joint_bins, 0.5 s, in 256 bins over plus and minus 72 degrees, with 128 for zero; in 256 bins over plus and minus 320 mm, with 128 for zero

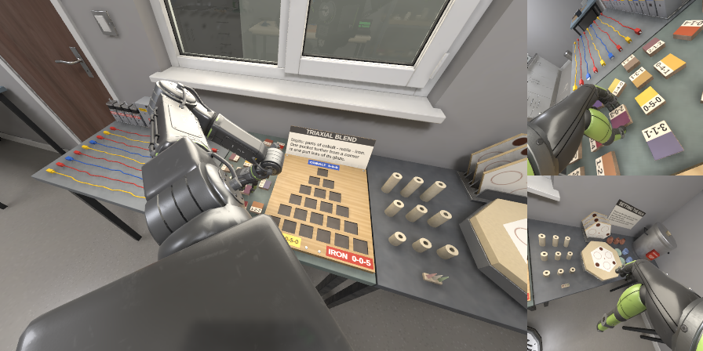R joints 129 40 -84 101 -87 97 -119, 447 -144 478, 0 0 -100, 100 0 0, 96, tips 15 -12 123, 21 106 124, 4 106 125, -13 107 122, -28 104 102. L joints 23 91 -61 122 -117 96 -7, 195 490 23, -1 1 -100, 69 -72 -2, 37, tips 15 -21 124, 23 -73 125, 6 -73 125, -10 -40 63, -21 -39 56. Torso joints 390. Base. Head 63 49. Camera 57 71 596, 30 58 -75, 89 -46 0

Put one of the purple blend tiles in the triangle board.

128 128 128 128 128 128 128 255 128 128 128 128 128 128 128 128 128 128 128 128 128 128 128 139 114 141 132 154 154 160 59 128 128 128 128 128 128 128 128 128 128 128 126 128 127 126 128 128 128 128 128 128
